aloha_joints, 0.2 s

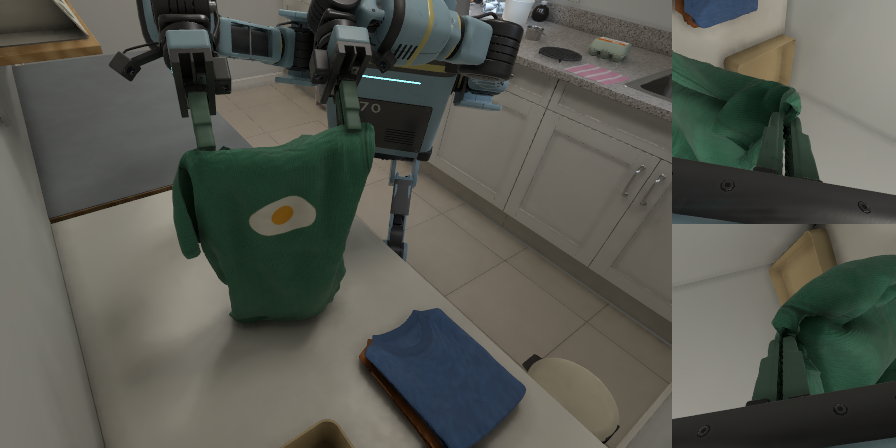R joints 138 31 -84 60 -85 53 91, 770 -183 374, 74 42 -53, -45 -28 -85, 2. L joints 144 -6 -87 60 -128 96 -4, 670 -19 373, 80 30 -52, 45 29 85, 5. Torso joints 364. Base. Camera 1174 38 626, -76 -10 -65, -18 98 6
[2.515, -0.107, -1.525, 1.049, -2.235, 1.672, -0.066, 0.04, 2.412, 0.533, -1.467, 1.049, -1.489, 0.919, 1.590, 0.02, 0.364, 0.000, 0.000, 0.000]

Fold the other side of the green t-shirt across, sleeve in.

[2.546, -0.112, -1.541, 1.020, -2.265, 1.632, -0.112, 0.00, 2.427, 0.522, -1.448, 1.024, -1.504, 0.883, 1.601, 0.00, 0.364, 0.000, 0.000, 0.000]
